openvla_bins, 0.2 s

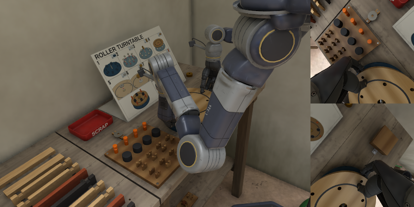R 203 -48 1076, -36 93 -8, 54 28 79, 16, tips 15 31 123, 23 62 125, 7 61 125, -10 43 56, -22 42 51. L 77 43 954, 54 29 79, 37 -93 8, 16, tips 14 -32 124, 23 -64 125, 6 -64 125, -10 -43 56, -22 -42 51. Base. Camera 1413, -9 -84 -53

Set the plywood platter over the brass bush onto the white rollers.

129 132 130 128 128 128 3 128 128 128 128 128 128 128 128 128 128 128 128 128 128 128 128 132 130 128 128 127 3 128 128 128 128 128 128 128 128 128 128 128 128 128 128 128 128 128 128
